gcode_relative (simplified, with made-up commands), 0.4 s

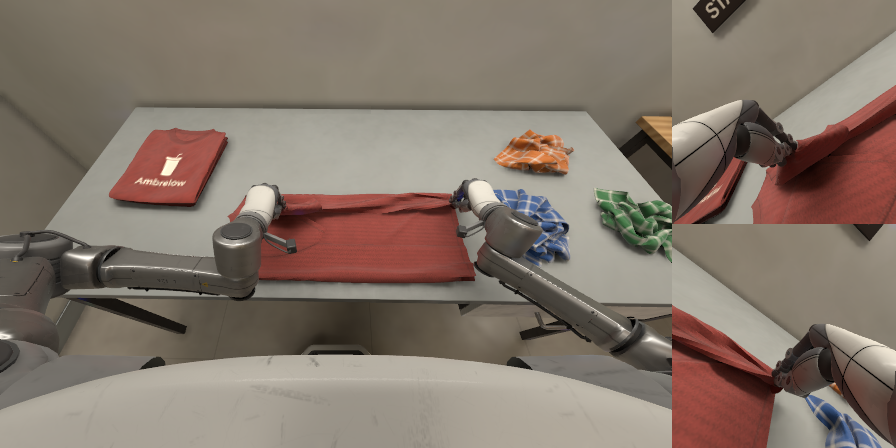R 573 -350 851, 43 0 -90, 90 -1 43, 0, tips 18 46 134, 26 54 136, 7 50 134, -11 51 132. L 508 152 905, 43 -1 -90, -90 1 -43, 0, tips 20 -56 132, 30 -61 137, 6 -43 129, -12 -51 131. Base. Head 0 57. Camera 123 -1 1434, 54 0 -84, 0 -100 0

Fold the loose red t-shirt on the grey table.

T1 G91 G1 X-1.5 Y-0.7 Z0.6 A0.0 B0.0 C0.0 S0.4
T2 G91 G1 X0.3 Y0.0 Z-0.2
